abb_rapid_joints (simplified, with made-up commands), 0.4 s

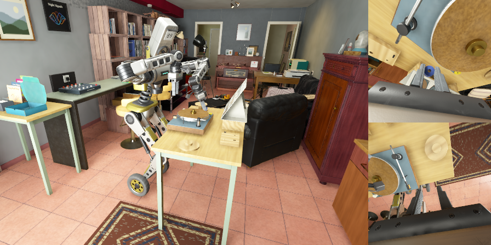R joints 121 68 -95 121 -66 105 51, 329 -271 304, -2 0 -100, 8 -100 -1, 36. L joints 103 1 -107 93 -97 85 -54, 437 -23 155, 32 22 -92, -57 82 0, 23. Torso joints 294. Base. Camera 837 -1321 581, -36 85 -37, 92 40 2
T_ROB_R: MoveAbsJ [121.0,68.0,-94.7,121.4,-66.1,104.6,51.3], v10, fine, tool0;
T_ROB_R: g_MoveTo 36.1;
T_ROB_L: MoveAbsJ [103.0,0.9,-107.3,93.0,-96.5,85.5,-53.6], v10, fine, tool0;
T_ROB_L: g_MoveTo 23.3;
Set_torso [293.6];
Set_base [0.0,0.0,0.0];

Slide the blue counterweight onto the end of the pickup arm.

T_ROB_L: MoveAbsJ [103.0,-6.8,-111.8,89.8,-107.0,81.5,-59.5], v150, fine, tool0;
T_ROB_L: g_MoveTo 13.2;
